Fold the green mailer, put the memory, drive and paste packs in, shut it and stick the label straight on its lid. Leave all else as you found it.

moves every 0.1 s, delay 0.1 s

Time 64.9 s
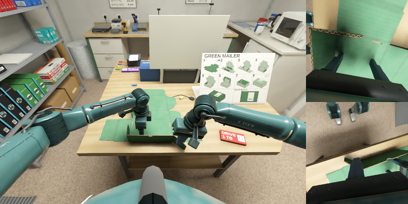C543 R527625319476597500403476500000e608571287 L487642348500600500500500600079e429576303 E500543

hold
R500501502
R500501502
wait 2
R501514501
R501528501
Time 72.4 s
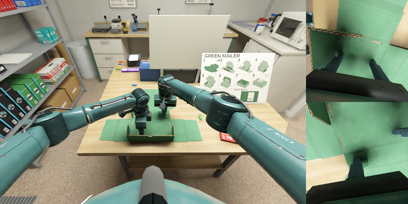C543 R516640372500600500400500500000e550567308 L487642348500600500500500600079e429577303 E500543

hold
R501501501
R502492501
R505481502
R512473502
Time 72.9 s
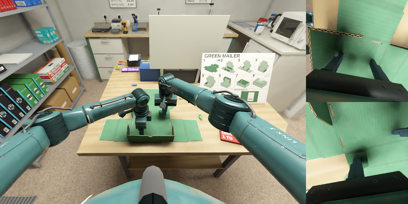C543 R517636372500600500400500500000e554565309 L487642348500600500500500600079e429576303 E500543

R520472502500500500530
R524474503
R521478505
R508488507
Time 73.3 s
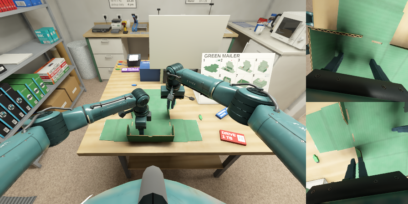C543 R525625373501600501400501500014e564562310 L487642348500600500500500600079e429576303 E500543

R496500508
R493514506
R498523503
R501524501
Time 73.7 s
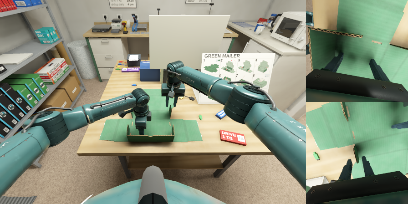C543 R525628375501600500400501500030e560562310 L487642348500600500500500600079e429576303 E500543

R500519502
R500511502
hold
hold
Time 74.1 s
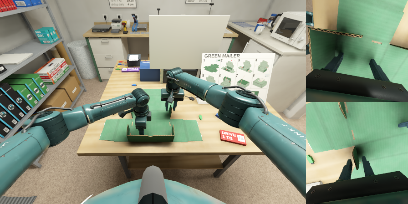C543 R525633375501600500400501500030e558564310 L487642348500600500500500600079e429576303 E500543

hold
R500501501500500500496
hold
R500502502499500500496
hold
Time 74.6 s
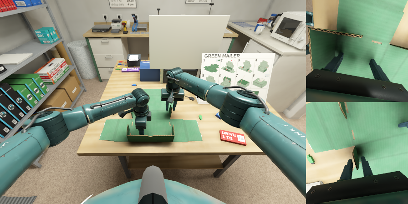C543 R525633375501600500400501500026e559564310 L487642348500600500500500600079e429576303 E500543

R499501501500500500496
hold
R501502501500500500496
hold
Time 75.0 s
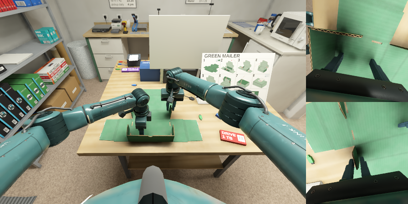C543 R525633375501600500400501500015e558564310 L487642348500600500500500600079e429576303 E500543

R500501502500500500496
hold
R500501501500500500497
R500502501
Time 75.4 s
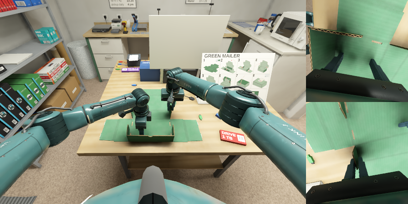C543 R525633375501600500400501500007e559564310 L487642348500600500500500600079e429576303 E500543

R500502501499500500497
hold
hold
hold
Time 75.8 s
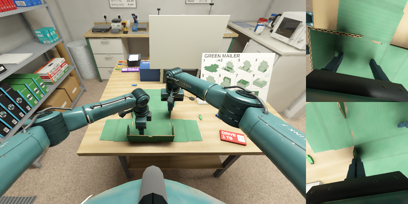C543 R524633375500600500400500500002e558564310 L487642348500600500500500600079e429576303 E500543

hold
R501501501500500500506
R501500500502500500500
R501498498506500500500
R501496494510500499500e536506495
